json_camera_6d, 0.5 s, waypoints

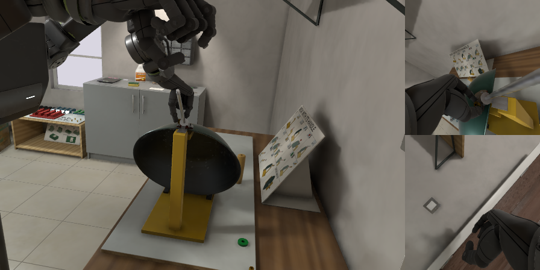R -9 -89 343, 57 80 18, 81 -50 -30, 10, tips 14 23 90, 14 56 92, 5 36 62, -9 34 55, -18 33 50. L -58 -45 774, -8 94 33, -78 14 -61, 4, tips 13 -27 105, 13 -52 106, 6 -36 60, -8 -34 54, -18 -33 48. Base. Camera 538, 8 -94 -33
{"right": {"position": [-0.009, -0.089, 0.343], "rotation": [0.154, -0.318, 0.935, 0.809, -0.504, -0.304], "gripper": 0.010, "thumb": [0.014, 0.023, 0.090], "index": [0.014, 0.056, 0.092], "middle": [0.005, 0.036, 0.062], "ring": [-0.009, 0.034, 0.055], "little": [-0.018, 0.033, 0.050]}, "left": {"position": [-0.058, -0.045, 0.774], "rotation": [0.619, 0.306, -0.723, -0.781, 0.142, -0.608], "gripper": 0.004, "thumb": [0.013, -0.027, 0.105], "index": [0.013, -0.052, 0.106], "middle": [0.006, -0.036, 0.060], "ring": [-0.008, -0.034, 0.054], "little": [-0.018, -0.033, 0.048]}, "base": [0.000, 0.000, 0.000]}

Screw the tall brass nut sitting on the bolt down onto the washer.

{"right": {"position": [-0.008, -0.090, 0.344], "rotation": [0.153, -0.317, 0.936, 0.809, -0.504, -0.302], "gripper": 0.010, "thumb": [0.014, 0.023, 0.090], "index": [0.014, 0.056, 0.092], "middle": [0.005, 0.036, 0.061], "ring": [-0.009, 0.034, 0.055], "little": [-0.018, 0.033, 0.049]}, "left": {"position": [-0.058, -0.046, 0.773], "rotation": [0.705, 0.291, -0.647, -0.705, 0.181, -0.686], "gripper": 0.004, "thumb": [0.013, -0.027, 0.105], "index": [0.013, -0.052, 0.106], "middle": [0.005, -0.036, 0.062], "ring": [-0.008, -0.034, 0.055], "little": [-0.018, -0.033, 0.049]}, "base": [0.000, 0.000, 0.000]}
